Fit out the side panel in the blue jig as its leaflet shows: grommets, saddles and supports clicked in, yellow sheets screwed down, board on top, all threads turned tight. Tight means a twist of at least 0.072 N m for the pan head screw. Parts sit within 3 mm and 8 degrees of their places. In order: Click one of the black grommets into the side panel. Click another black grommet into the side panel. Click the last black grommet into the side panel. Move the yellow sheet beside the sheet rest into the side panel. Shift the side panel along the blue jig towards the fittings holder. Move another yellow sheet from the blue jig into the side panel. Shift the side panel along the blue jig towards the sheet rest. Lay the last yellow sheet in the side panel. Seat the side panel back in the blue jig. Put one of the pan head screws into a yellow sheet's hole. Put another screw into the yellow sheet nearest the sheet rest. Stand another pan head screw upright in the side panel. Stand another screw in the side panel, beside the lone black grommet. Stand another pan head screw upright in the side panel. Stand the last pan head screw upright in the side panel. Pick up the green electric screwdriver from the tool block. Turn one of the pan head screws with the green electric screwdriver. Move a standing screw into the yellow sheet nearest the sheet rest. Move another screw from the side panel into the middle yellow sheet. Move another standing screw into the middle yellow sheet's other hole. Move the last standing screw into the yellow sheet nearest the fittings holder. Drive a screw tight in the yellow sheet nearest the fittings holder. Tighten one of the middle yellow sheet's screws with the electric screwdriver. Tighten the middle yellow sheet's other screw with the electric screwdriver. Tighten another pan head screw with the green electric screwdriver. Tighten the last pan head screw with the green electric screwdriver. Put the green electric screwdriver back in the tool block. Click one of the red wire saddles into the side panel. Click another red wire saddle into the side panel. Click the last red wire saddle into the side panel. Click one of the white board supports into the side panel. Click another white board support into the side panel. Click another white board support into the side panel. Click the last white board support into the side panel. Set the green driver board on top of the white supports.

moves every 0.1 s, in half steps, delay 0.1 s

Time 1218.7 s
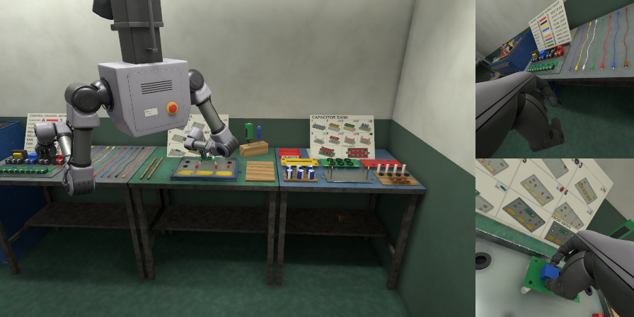C524 R449689684504600508536491593007t515531624i522561625m505545563r488543556l472541551e488636591 L280651577500600499566500425009t515471608i522437610m505456574r489460566l473462560e346643510

R499502502496496499500
R501504502492492498500
R501502502490492499500
R501502502492492500500
R500502500
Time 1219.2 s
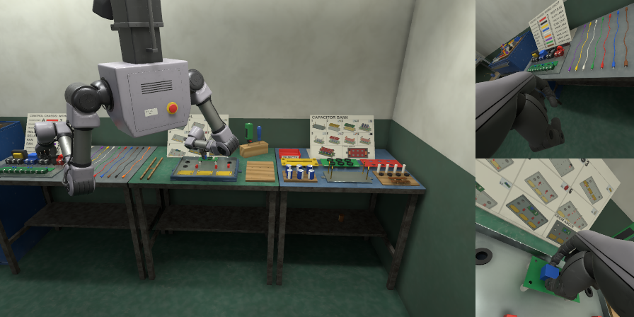C524 R449689684504600503532496595007t515531624i522561625m505545563r488543556l472541551e489635593 L280651577500600499566500425009t515471608i522437610m505456574r489460566l473462560e346643510

R501502498498498499500
R500500500
hold
hold
hold
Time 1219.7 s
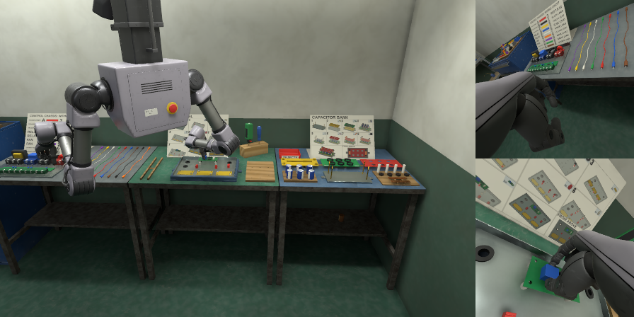C524 R449690684504600501530497595007t515531624i522561625m505545563r488543556l472541551e490635594 L280651577500600499566500425009t515471608i522437610m505456574r489460566l473462560e346643510

R501504498502500499500
R499508498505500497500
R499510498504500499500
R500510500
R502510501
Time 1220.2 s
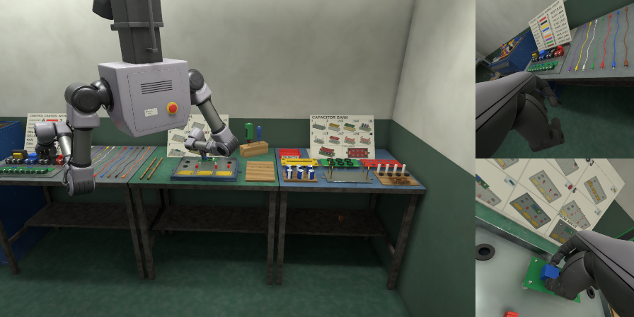C524 R449691683505600504530495595007t515531624i522561625m505545563r488543556l472541551e488636592 L280651577500600499566500425009t515471608i522437610m505456574r489460566l473462560e346643510

R500508500
hold
R500502500
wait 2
R500502500
R500504500t505520494i498480492
Rt502507498i500493498
Rt500499500i500501500
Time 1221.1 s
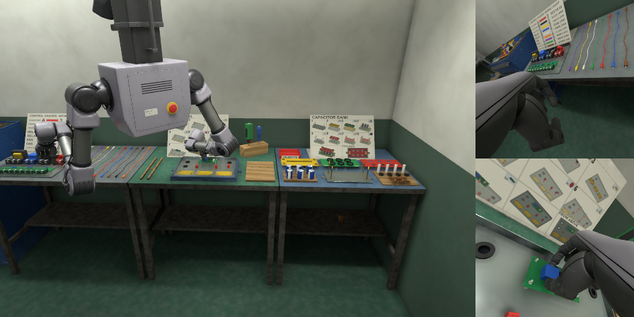C524 R449693684505600504530495595007t515530624i522561625m505545563r488543556l472541551e488636592 L280651577500600499566500425009t515471608i522437610m505456574r489460566l473462560e346643510

hold
Ri500501500
Rt500499500
Rt500497500i500502500
Rt501493500i501507500m500499503r500499503l500499502
Rt501490500i501509500m500499507r500499505l501498505
Rt501490501m500498507r500499505l501497505
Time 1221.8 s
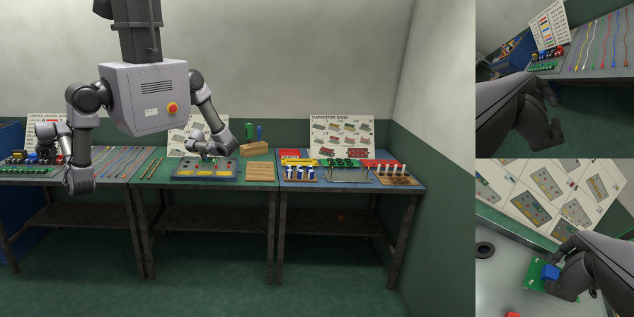C524 R449693684505600504530495595014t515526624i522567626m505544565r488542558l472540552e488636592 L280651577500600499566500425009t515471608i522437610m505456574r489460566l473462560e346643510

Rt501491501i500503500m500500506r500499505l500498506
Rm500500505r500499505
R501502498r500499504l500500503
R501486498t500496500
R501466498t499500500
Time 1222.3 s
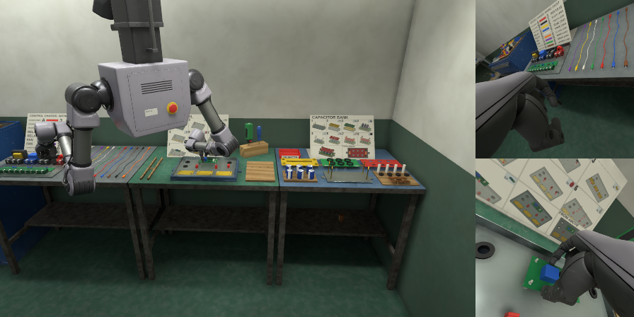C524 R449693684505600504530495595026t516517625i523572626m505543574r489540565l473537559e488636592 L280651577500600499566500425009t515471608i522437610m505456574r489460566l473462560e346643510

R500456500t499504500
R500456500
R500458500t500504500
R498462501t500502500
R499476502
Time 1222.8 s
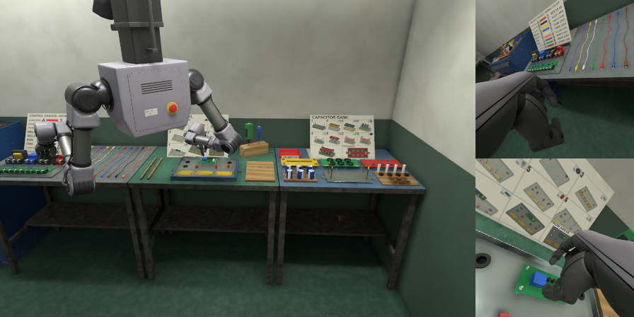C524 R449681683505600504530495595022t515521625i523572626m505543574r489540566l473538559e493633595 L280651577500600499566500425009t515471608i522437610m505456574r489460566l473462560e346643510

hold
hold
hold
R488480499500494500500
R474460497500486500500
R455458499498476499500
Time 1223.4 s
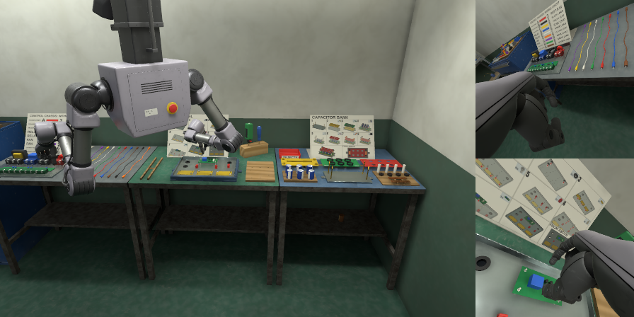C524 R448678683505600504528495596021t515521625i523572626m505543574r489540566l473538559e494632596 L280651577500600499566500425009t515471608i522437610m505456574r489460566l473462560e346643510

R441468497498468501500
R433470495498464501500
R436470493498464501500
R435470495498464501500
R437472496498464501500
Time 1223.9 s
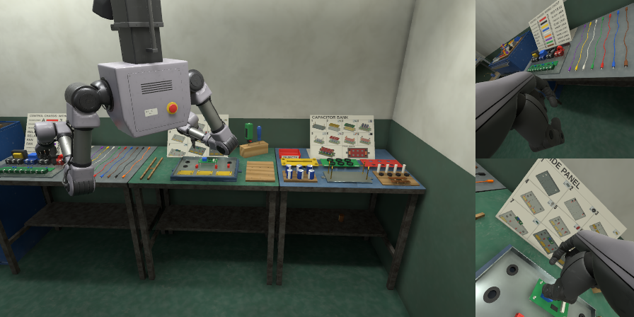C524 R433668682504600504499496600021t515521625i523572626m505543574r489540566l473538559e486636597 L280651577500600499566500425009t515471608i522437610m505456574r489460566l473462560e346643510

R435470495498464501500
R435470495498464501500
R437470496498464501500
R437470494498464501500
R436470493497464503500
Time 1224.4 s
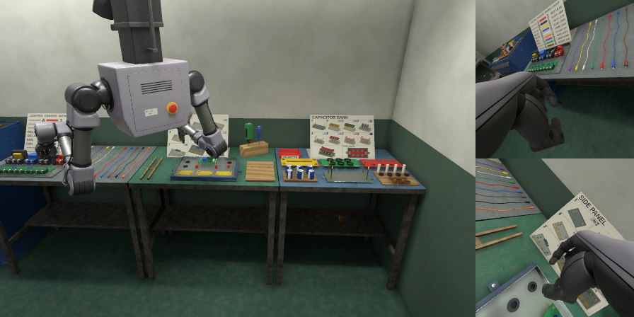C524 R417661681502600503468498595021t515521625i523572626m505543574r489540566l473538559e473641600 L280651577500600499566500425009t515471608i522437610m505456574r489460566l473462560e346643510

R435470495495464503500
R435470495496464501500
R441472497498468501500
R464484497499480502500
R490494499
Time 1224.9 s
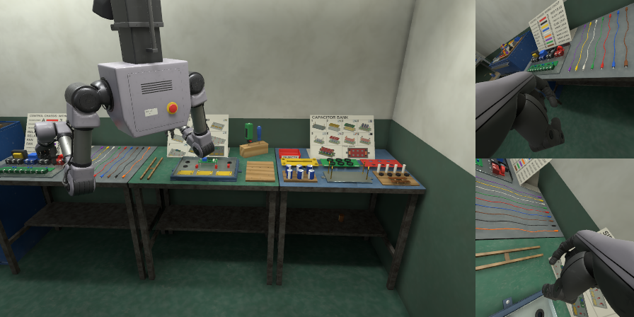C524 R397652679500600500436500577021t515521625i523572626m505543574r489540566l473538559e456643606 L280651577500600499566500425009t515471608i522437610m505456574r489460566l473462560e346643510

hold
hold
hold
hold
hold
